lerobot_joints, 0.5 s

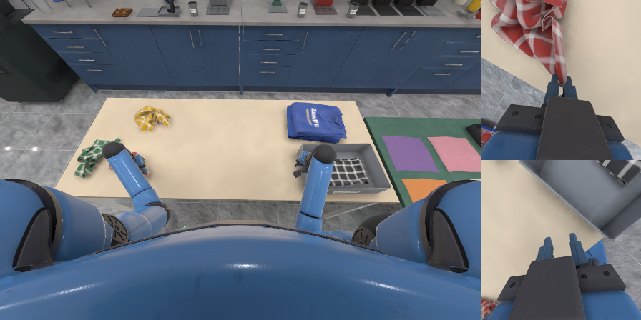R joints 15 -4 123 3 -105 28, 431 -295 160, 24 -1 -97, -64 -75 -15, 35. L joints 40 15 88 0 -100 -15, 434 512 96, 4 5 -100, 42 -91 -2, 13. Torso joints 760. Base. Head 0 62. Camera 95 1 867, 47 0 -88, 0 -100 0
{"right_j1.pos": 14.8, "right_j2.pos": -4.4, "right_j3.pos": 122.6, "right_j4.pos": 3.3, "right_j5.pos": -104.5, "right_j6.pos": 27.6, "right_grip.pos": 37, "left_j1.pos": 39.8, "left_j2.pos": 15.0, "left_j3.pos": 88.1, "left_j4.pos": -0.4, "left_j5.pos": -99.6, "left_j6.pos": -15.0, "left_grip.pos": 14, "t1.pos": 759.8, "forward.pos": 0.0, "left.pos": 0.0, "turn_left.pos": 0.0, "pan.pos": 0.1, "tilt.pos": 62.0}

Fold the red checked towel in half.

{"right_j1.pos": 14.8, "right_j2.pos": -4.4, "right_j3.pos": 122.6, "right_j4.pos": 3.4, "right_j5.pos": -104.5, "right_j6.pos": 27.6, "right_grip.pos": 37, "left_j1.pos": 32.8, "left_j2.pos": 10.2, "left_j3.pos": 104.5, "left_j4.pos": -1.8, "left_j5.pos": -102.1, "left_j6.pos": -16.8, "left_grip.pos": 7, "t1.pos": 759.9, "forward.pos": 0.0, "left.pos": 0.0, "turn_left.pos": 0.0, "pan.pos": 0.1, "tilt.pos": 62.0}
